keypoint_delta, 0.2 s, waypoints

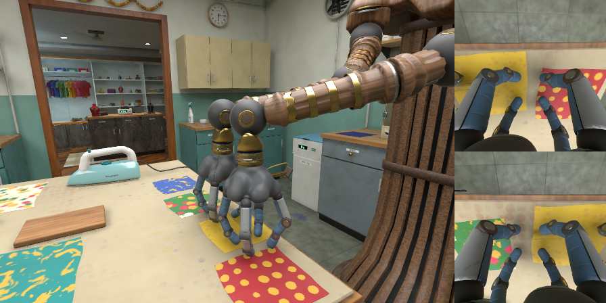R -24 331 660, -4 100 7, -29 5 -96, 61, tips 0 -41 179, 40 -1 178, -1 40 178, -41 0 179. L 56 331 509, 4 100 -7, 95 -6 -29, 62, tips 0 40 179, 42 2 178, -2 -41 178, -41 0 179. Camera 1211, 0 23 97, 100 2 0

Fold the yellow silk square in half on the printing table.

R502505497497500495502500508t500504500i497501501m501496501r504500500 L498505504495500500509501496t500495500i496498501m502504501r506500500
